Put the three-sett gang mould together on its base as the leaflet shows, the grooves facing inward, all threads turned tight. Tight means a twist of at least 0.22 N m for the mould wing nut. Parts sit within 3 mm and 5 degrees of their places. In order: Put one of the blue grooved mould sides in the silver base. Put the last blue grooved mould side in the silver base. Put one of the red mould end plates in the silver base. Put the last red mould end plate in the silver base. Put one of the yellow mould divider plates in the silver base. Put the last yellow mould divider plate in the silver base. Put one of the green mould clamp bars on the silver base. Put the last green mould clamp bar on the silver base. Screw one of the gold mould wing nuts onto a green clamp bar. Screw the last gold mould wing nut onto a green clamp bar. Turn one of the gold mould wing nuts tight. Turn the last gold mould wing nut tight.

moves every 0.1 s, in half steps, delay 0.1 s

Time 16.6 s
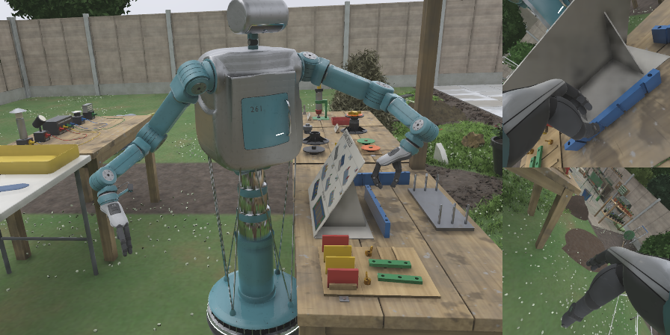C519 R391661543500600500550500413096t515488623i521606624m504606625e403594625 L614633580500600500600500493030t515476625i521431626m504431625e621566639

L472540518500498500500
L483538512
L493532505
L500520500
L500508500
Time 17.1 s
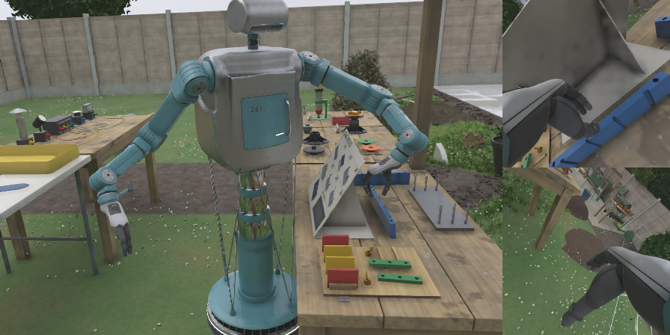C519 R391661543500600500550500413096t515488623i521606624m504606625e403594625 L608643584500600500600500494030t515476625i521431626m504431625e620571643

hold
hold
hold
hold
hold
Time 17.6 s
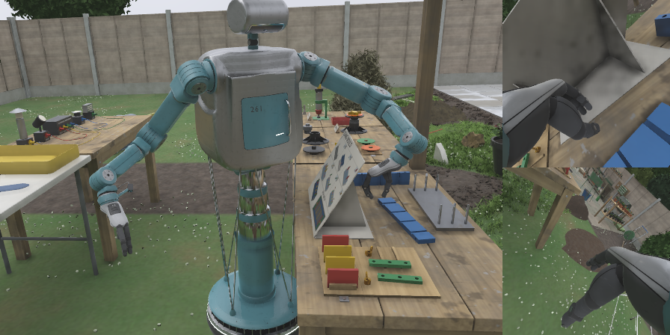C519 R391661543500600500550500413096t515488623i521606624m504606625e403594625 L608644584500600500600500494030t515476625i521431626m504431625e620571643

L511496515500496500500t500505500i500495500m500495500
L523494529500492500500t500511500i500489500m500490500
L534490546500488500500t500515500i500485500m500485500
L542488559500484500500t500517500i500483500m500483500e524478562
L552488569500480500500t500513500e525474573
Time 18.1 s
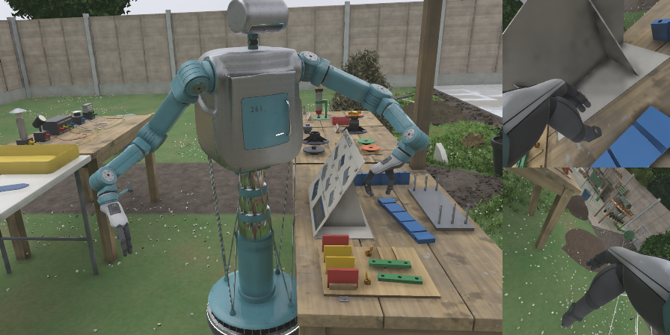C519 R391661543500600500550500413096t515488623i521606624m504606625e403594625 L613643590500600500600500499049t515485625i521421626m504421625e622570649

L557486573500476500500e520472579
L557486576500474500500
L555484572499476502500
L547488562500482503500
L539490550502486501500
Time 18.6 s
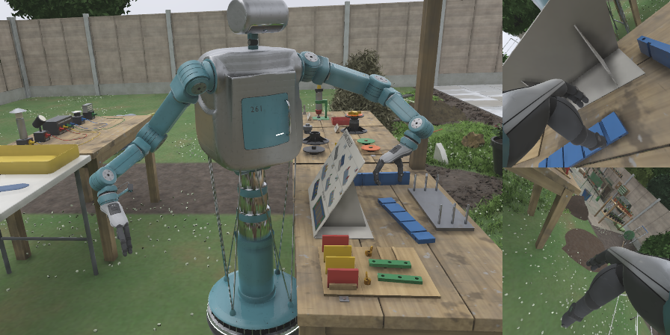C519 R391661543500600500550500413096t515488623i521606624m504606625e403594625 L627639608500600500598500520074t515498625i521409626m504409625e627563669

L529494540501490498500
L521494528500492500500
L511496515500496500500
hold
hold
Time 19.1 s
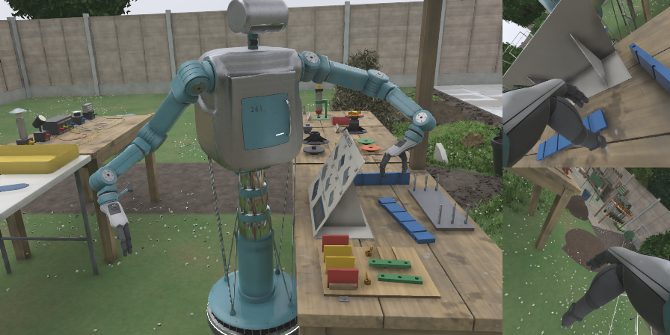C519 R391661543500600500550500413096t515488623i521606624m504606625e403594625 L634637618500600500596500528074t515498625i521409626m504409625e627559676

B501500499
B506497489
B516492472
B526487456
L499502494 B531484448
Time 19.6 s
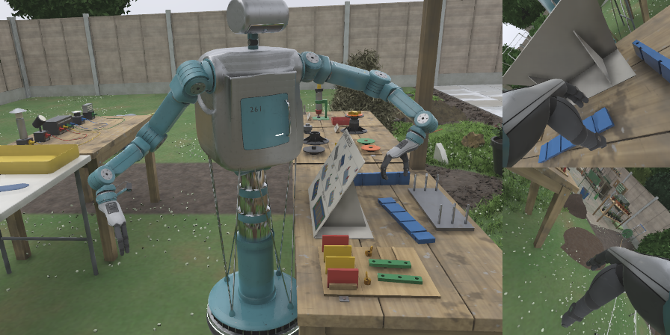C519 R388661544500600500547500412096t515488623i521606624m504606625e403594625 L633637610500600500597500525074t515498625i521409626m504409625e629559668

B530485451
B523488462
B511494480
hold
hold
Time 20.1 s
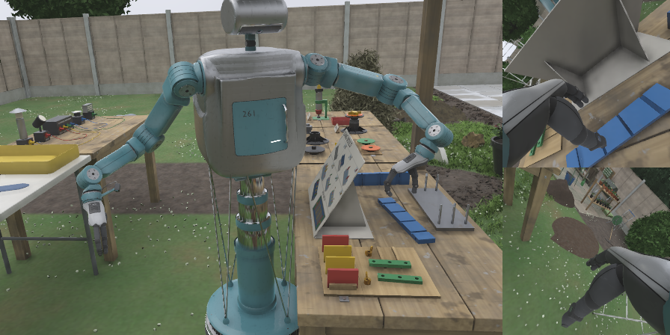C519 R373662546500600500532500405096t515488623i521606624m504606625e401594625 L626637573500600500600500509074t515498625i521409626m504409625e630560632

hold
hold
hold
hold
L502518501
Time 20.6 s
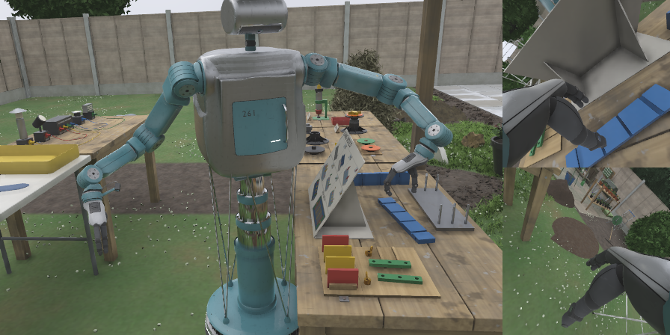C519 R374662547500600500533500406096t515488623i521606624m504606625e401594625 L626637575500600500600500510074t515498625i521409626m504409625e630559633

L500538500
L500552500
L502554501
L500548500
L500536500
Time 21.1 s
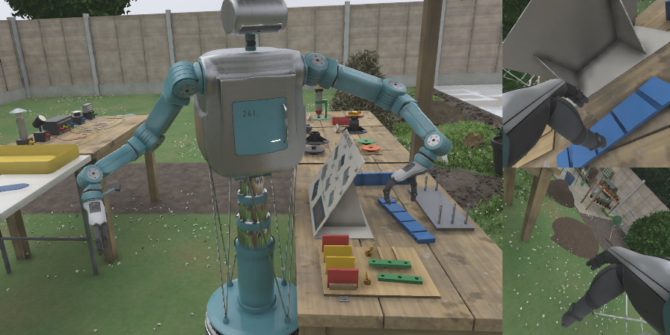C519 R374661547500600500533500405096t515488623i521606624m504606625e401594625 L626647575500600500600500510074t515498625i521409626m504409625e629565630

L500520500
hold
hold
hold
hold
L509510496
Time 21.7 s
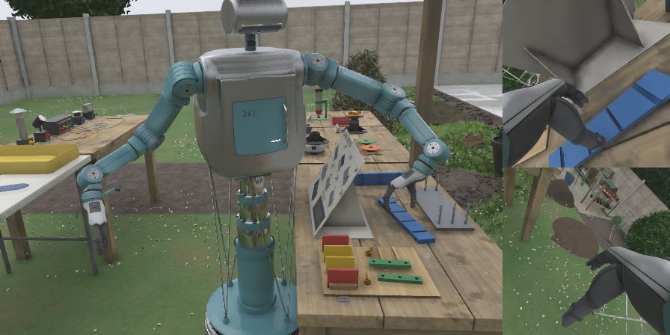C519 R374661547500600500533500405096t515488623i521606624m504606625e401594625 L626652575500600500600500510074t515498625i521409626m504409625e627567628

L519522490
L517532489
L510536494
L505534498
L503528499
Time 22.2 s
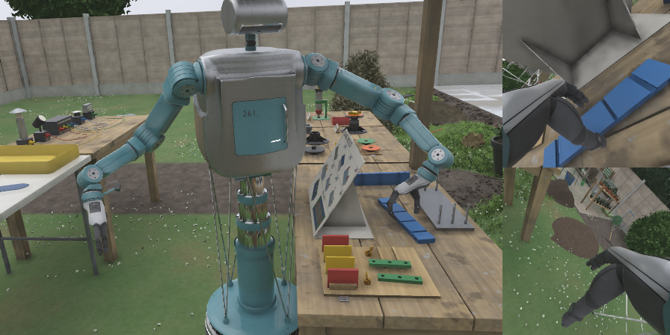C519 R374661547500600500533500405096t515488623i521606624m504606625e401594625 L629658573500600500600500510074t515498625i521409626m504409625e624572623

L500518500
hold
hold
hold
Lt500496500i500503500m500505500
hold
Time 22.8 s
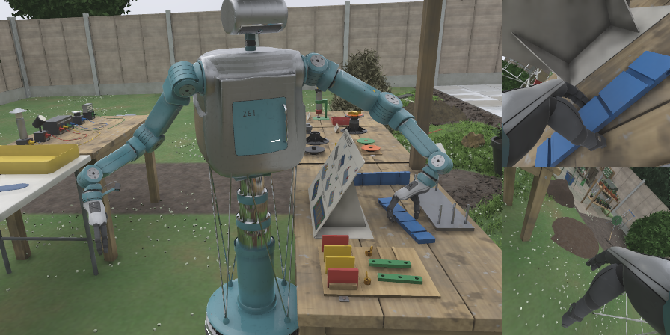C519 R374661547500600500533500405096t515488623i521606624m504606625e401594625 L629662573500600500600500509074t515498625i521409626m504409625e622575620

Li500503500m500505500
Lt500497500i500503500m500505500
Lt500496500i500503500m500505500
Li500503500m500505500
Lt500496500i500504500m500505500
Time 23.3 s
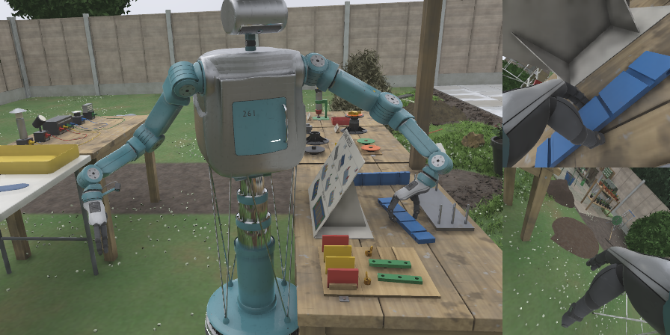C519 R374661547500600500533500405096t515488623i521606624m504606625e401594625 L629662573500600500600500510062t515493625i521414626m504417625e622575620

Lt500496500m500505500
Lt500496500i500504500m500500499
Lt500496500i500504500m500499500
Lt500496500i500505500
Lt500496500i500500499
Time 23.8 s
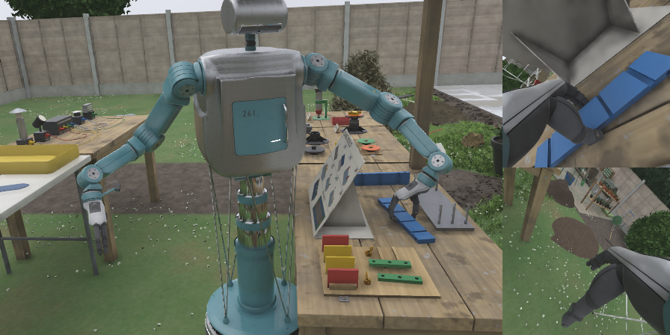C519 R374661547500600500533500405096t515488623i521606624m504606625e401594625 L629662573500600500600500509054t515488625i521419626m504419625e622575620

Lt501486498i500509499m500505499
Lt502470493i499520496m500511497
Lt504459487i499529493m500515496
hold
Lt504458486i500530492m500517496
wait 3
L500476500500498500500
L502450501500496500500
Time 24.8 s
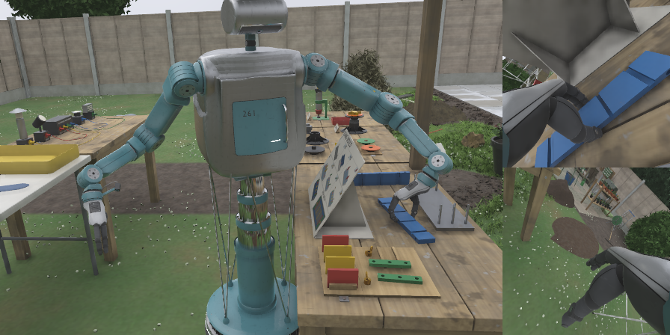C519 R374661547500600500533500405096t515488623i521606624m504606625e401594625 L629662573500600500600500510048t515484625i522421625m504421625e622575620

L506420501500488500500e534446546
L510398503500480500500e535436556
L523392508499472502500e530436562
L538400514499470502500e522442555
L556424522500470500500e514456542
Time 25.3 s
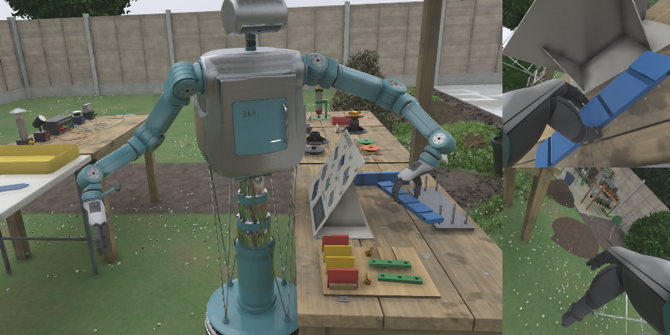C519 R374661547500600500533500405096t515488623i521606624m504606625e401594625 L632642574500600500597500523048t515484625i522421625m504421625e630562632

L569450529500470500500e509470530
L571474546500470500500e505478532
L563486564500470500500e504476543
L544490586500470500500e499456564
L525490600500470500500
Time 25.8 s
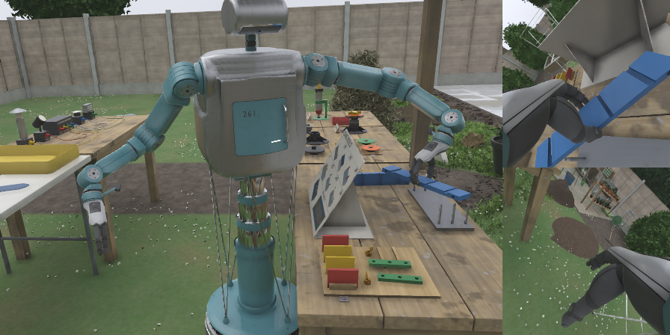C519 R374661547500600500533500405096t515488623i521606624m504606625e401594625 L648631584500600500587500549048t515484625i522421625m504421625e632553643

L508490598500472500500
L499492586500478500500
L494492565500486500500
L493492546500490500500
L494494524
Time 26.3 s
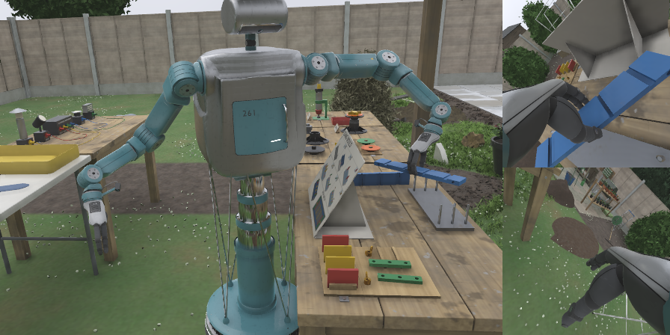C519 R374661547500600500533500406096t515488623i521606624m504606625e401594625 L651630607500600500575500567048t515485625i522421625m504421625e630539658

hold
hold
hold
B498498503
B493492511
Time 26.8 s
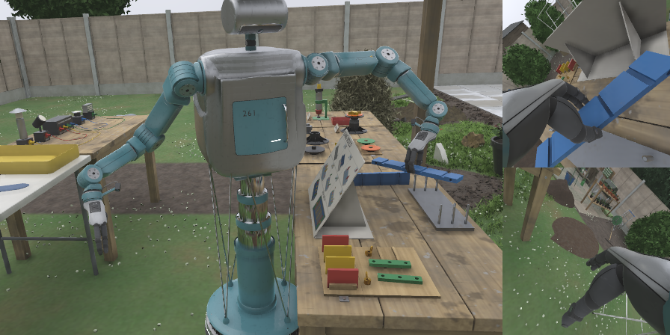C519 R374661547500600500533500405096t515488623i521606624m504606625e401594625 L650630610500600500573500568048t515485625i522421625m504421625e630536660

B486482523
L496492502 B479473534
B472465544
B468458553
B465453559
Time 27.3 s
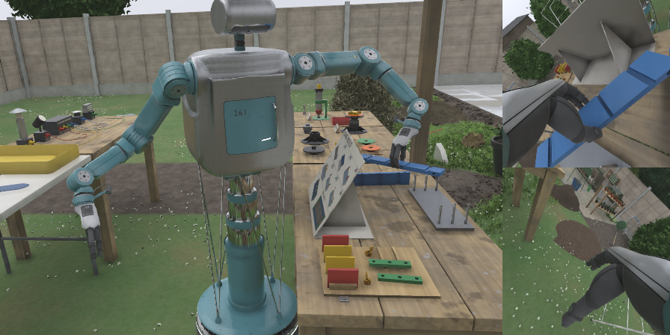C519 R369661539500600500542500409096t515488623i521606624m504606625e388594620 L638630630500600500566500575048t515485625i522421625m504421625e612537677

B463450563
B461448565
B462449564
B464451561
B467456556
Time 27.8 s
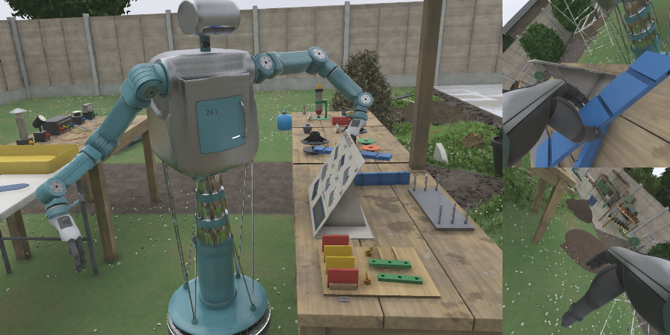C519 R360661520500600500562500422096t515488623i521606624m504606625e360594603 L600629672500600500546500589048t515485625i522421625m504421625e564537712

B471462549
B476469540
B482477530
B489486518
hold
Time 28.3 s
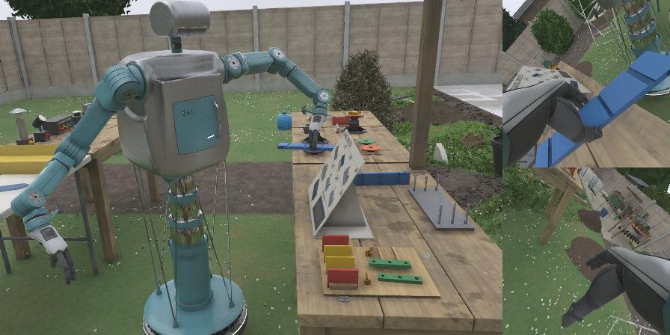C519 R357662505500600500575500434096t515488623i521606624m504606625e343594586 L567629696500600500530500595048t515485625i522421625m504421625e525537729

hold
hold
hold
hold
hold
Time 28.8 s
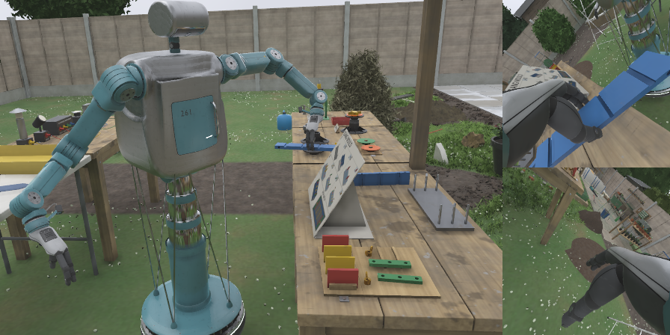C519 R358661504500600500576500435096t515488623i521606624m504606625e342594585 L565630697500600500529500596048t515485625i522421625m504421625e523537730

hold
L499516498
L498536497
L500558496
L500568496
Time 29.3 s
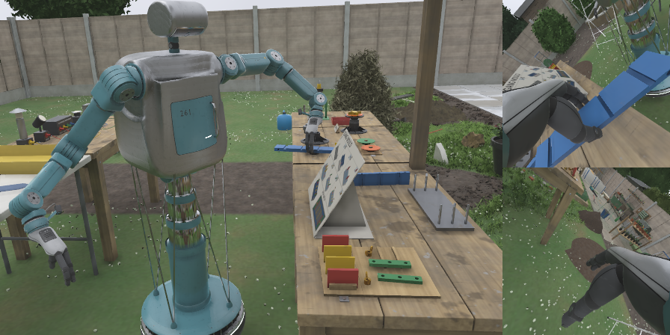C519 R358661504500600500576500435096t515488623i521606624m504606625e342594585 L565634697500600500529500596048t515485625i522421625m504421625e523539729

L499576494502500499500
L499576494
L500570496
L499560498
L499544498
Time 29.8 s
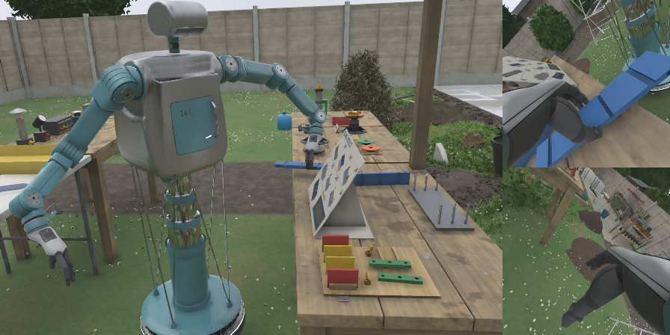C519 R358661504500600500576500435096t515488623i521606624m504606625e342594585 L565654696500600500529500596048t515485625i522421625m504421625e527555722

L499528498
L500512500
hold
L500496500
L500496500501500502500
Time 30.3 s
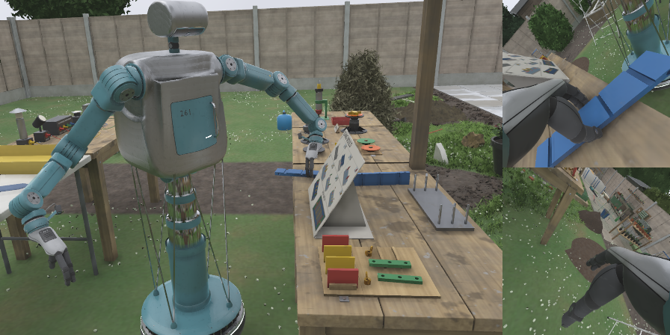C519 R358661504500600500576500435096t515488623i521606624m504606625e342594585 L565661695500600501529499596048t515485625i522421625m504421625e528562719

hold
hold
L500500500t502477495i499515497m501508498
Lt500499500i500501500m500501500
Lt500501500i500499500m500499500
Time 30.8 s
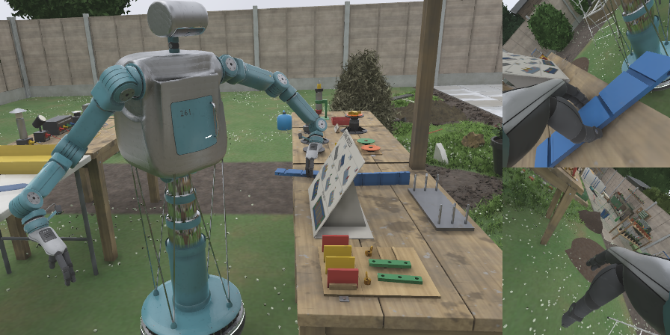C519 R358661504500600500576500435096t515488623i521606624m504606625e342594585 L565662695500600501529499596049t515485625i522421625m504421625e528562719

L498500501t500501500i500498500m499498500
Lt500501500i500498500m500498500
Lt500501500i500498500m500497500
Lt500509499i500492500m500492500
Lt500511499i500488500m500488500
Lt500508500i500492500m500492500
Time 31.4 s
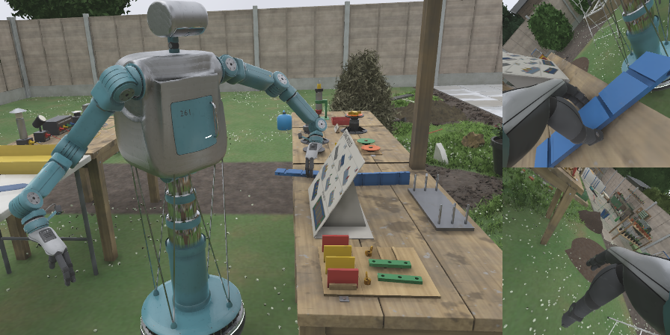C519 R358661504500600500576500435096t515488623i521606624m504606625e342594585 L565662695500600501529499596059t515490625i522416625m504415625e528562719

Lt500503500i499498500m500495500
Lm500499500
Lt500499500
Li500501500
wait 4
L502500499
hold
L503500501
hold
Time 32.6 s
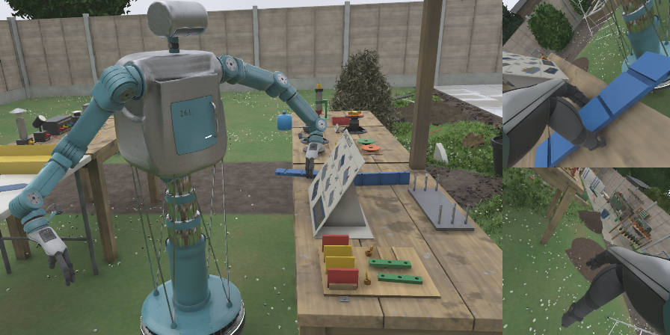C519 R358661504500600500576500435096t515488623i521606624m504606625e342594585 L565662695500600501529499596073t515497624i521410625m504407625e528562719

Lm500501500
Lm500502500
L500494500
L497482499m500502500
L492474502m500501500
L481472507
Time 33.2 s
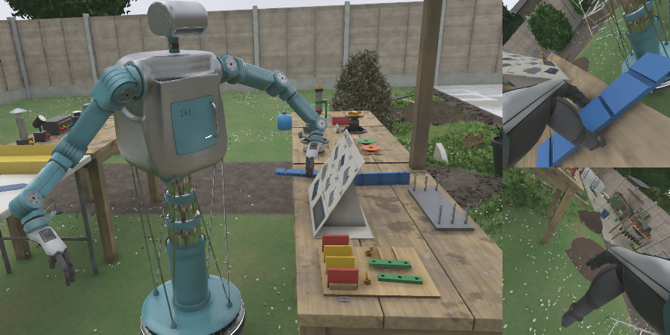C519 R358661504500600500576500435096t515488623i521606624m504606625e342594585 L565660695500600501529499596073t515497624i521410625m504409625e528561719

L475476508
L474480507
L478488506
L490494503
hold
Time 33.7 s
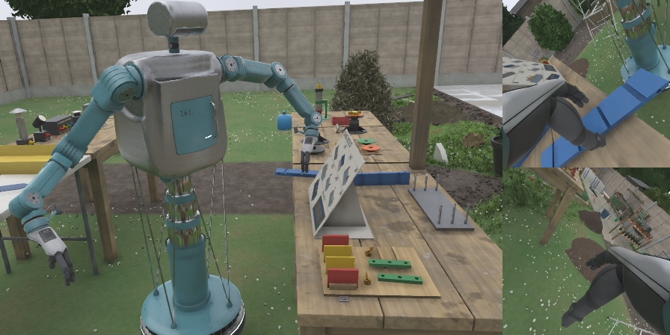C519 R358661504500600500576500435096t515488623i521606624m504606625e342594585 L559654697500600501529499596072t515497624i521410625m504409625e526552725

hold
L500500500
hold
Le493502504
hold
Le491512508
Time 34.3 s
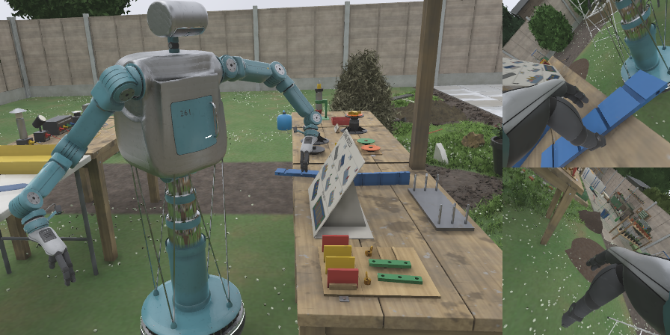C519 R358661504500600500576500435096t515488623i521606624m504606625e342594585 L559654697500600501529499596072t515497624i521410625m504409625e525552725

hold
Le489514509
Le485510509
Le483516510
Le483518510
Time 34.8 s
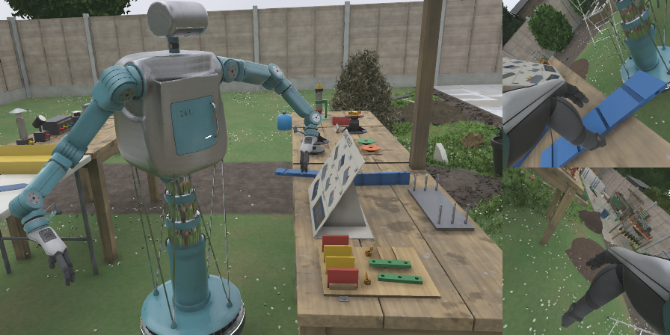C519 R358661504500600500576500435096t515488623i521606624m504606625e342594585 L559654697499600501529499596072t515497624i521410625m504409625e522555727

Le478522511
Le474526511
Le473532509
Le470536509
Le468542505
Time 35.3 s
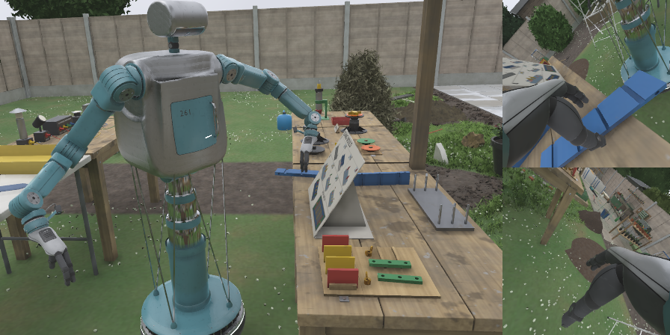C519 R358661504500600500576500435096t515488623i521606624m504606625e342594585 L559654697499600501529499596072t515497624i521410625m504409625e517561730

Le468546501
Le467550496
Le469552491
Le470554485
Le470554478
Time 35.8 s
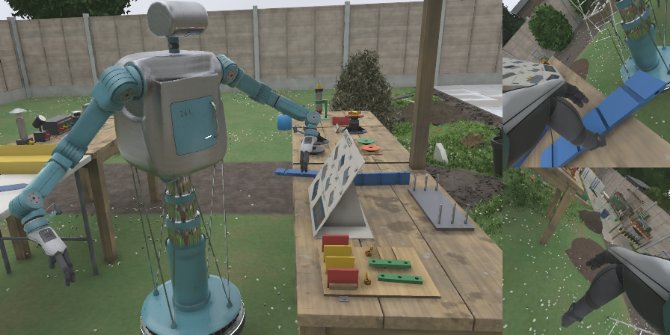C519 R358661504500600500576500435096t515488623i521606624m504606625e342594585 L559654697500600501529499596072t515497624i521410625m504409625e508573730

Le473556472
Le482544474
hold
hold
hold
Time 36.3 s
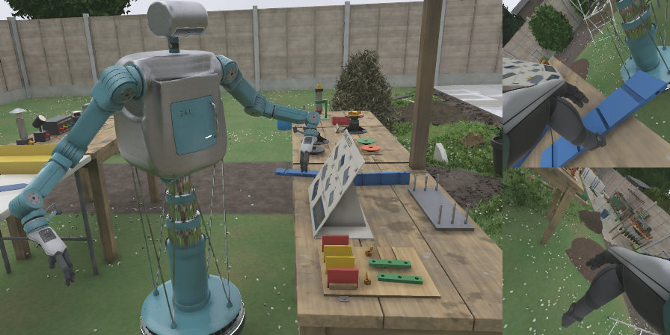C519 R358661504500600500576500435096t515488623i521606624m504606625e342594585 L559654697500600501529499596072t515497624i521410625m504409625e503585724

L478496506498500497500
L454492514499500494500
L432490523498500492500
L421490527496500489500
L416498527494500487500
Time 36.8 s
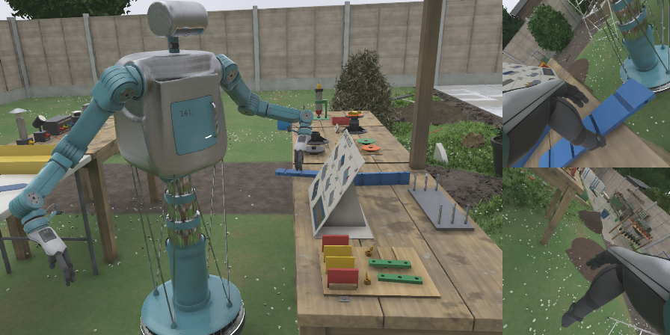C519 R358661504500600500576500435096t515488623i521606624m504606625e342594585 L551653700503600500529499596072t515497624i521410625m504409625e493585729

L422506526496502489500
L441524519497502490500
L463538513
L483546506499500498500
L496542500
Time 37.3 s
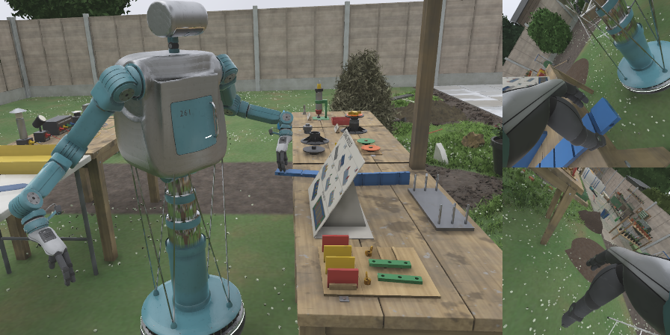C519 R357661504500600500576500435096t515488623i521606624m504606625e342594585 L534656705513599497529500596072t515497624i521410625m504409625e473585733

L500526500
L500510500500500500500
hold
hold
Lt500497500i500503500m500503500
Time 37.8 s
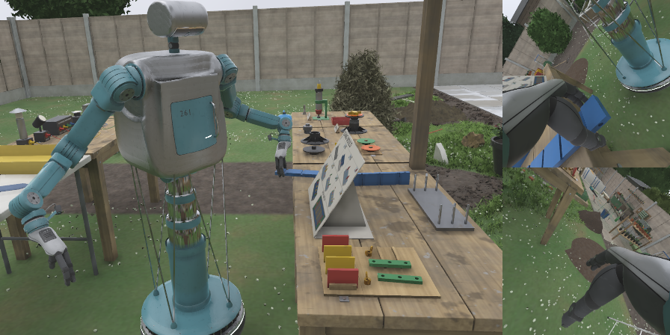C519 R358661504500600500576500435096t515488623i521606624m504606625e342594585 L533662705513599496529500596072t515497624i521410625m504409625e473587731

Lt500495500i500505500m500505500
Lt500495500i500505500m500505500
Lt500495500i500505500m500505500
Lt500495500i500505500m500505500
Lt500495500i500505500m500505500
Lt500495500i500505500m500505500
